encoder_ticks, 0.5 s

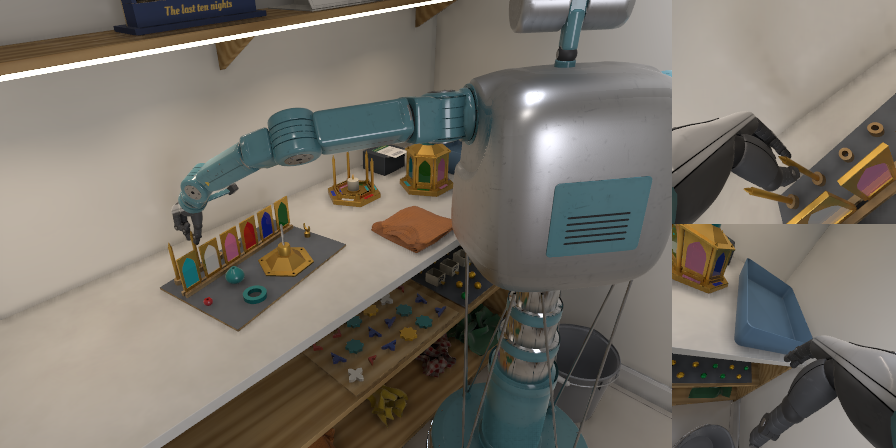R joints 10 25 -5 139 18 -102 23, 399 -253 142, 0 0 -100, 100 0 0, 96, tips 15 -12 123, 21 106 124, 4 106 125. L joints 82 105 -117 56 134 -22 -23, 204 834 111, 4 3 -100, -68 -74 -5, 5, tips 15 -32 124, 15 -61 126, 6 -44 74. Torso joints 348. Base. Camera -878 512 733, 87 -4 -50, -8 -100 -6
2161,2337,1987,3628,2258,893,2306,96,15,-12,123,21,106,124,4,106,125,2985,3240,718,2688,3576,1802,1789,5,15,-32,124,15,-61,126,6,-44,74,348,0,0,2048

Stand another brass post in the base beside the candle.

2162,2337,1987,3628,2258,892,2306,96,15,-12,123,21,106,124,4,106,125,2986,3240,718,2687,3577,1801,1789,0,15,-38,124,16,-53,124,6,-44,74,348,0,0,2048
